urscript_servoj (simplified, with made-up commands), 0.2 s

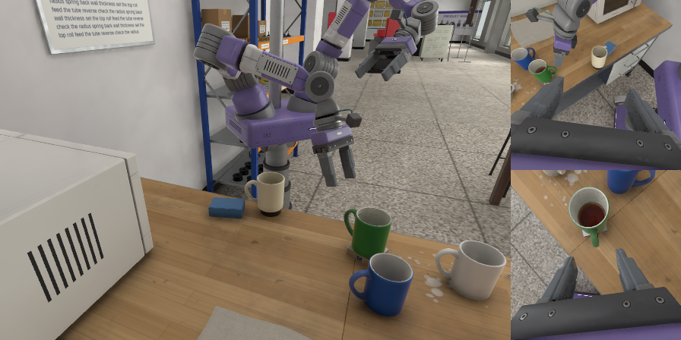R joints 29 57 53 93 96 -53 41, 595 -123 174, 39 10 -91, 25 -97 0, 60. L joints 0 11 -4 107 36 64 68, 421 87 384, 7 -77 -63, -100 -2 -8, 94. Torso joints 327. Camera 1128 -570 522, -83 34 -44, 38 92 0
right: servoj([0.5135, 0.9871, 0.9261, 1.6228, 1.6759, -0.9227, 0.7083])
right: rq_move(93)
left: servoj([-0.0077, 0.2003, -0.0667, 1.8676, 0.6226, 1.1189, 1.1910])
left: rq_move(0)
set_torso([0.327])

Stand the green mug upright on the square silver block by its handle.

right: servoj([0.5214, 0.9397, 0.9587, 1.6406, 1.7256, -0.9525, 0.6912])
left: servoj([-0.0086, 0.2002, -0.0666, 1.8652, 0.6215, 1.1199, 1.1937])
